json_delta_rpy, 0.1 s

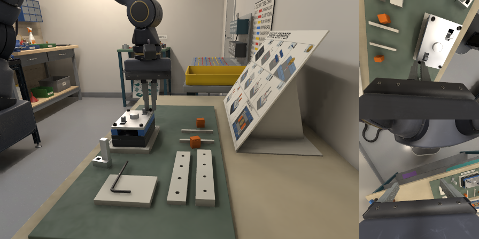R 274 -121 320, 0 0 -100, 0 100 0, 110. L 438 321 84, -1 0 -100, -92 -40 0, 7. Base. Camera 693 -208 266, -29 89 -36, 95 31 -1

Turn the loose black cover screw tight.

{"left": {"position": {"x": 1.4, "y": 0.9, "z": 0.0}, "rotation": {"roll": -0.3, "pitch": -0.3, "yaw": -12.7}, "grip": 0.00}}
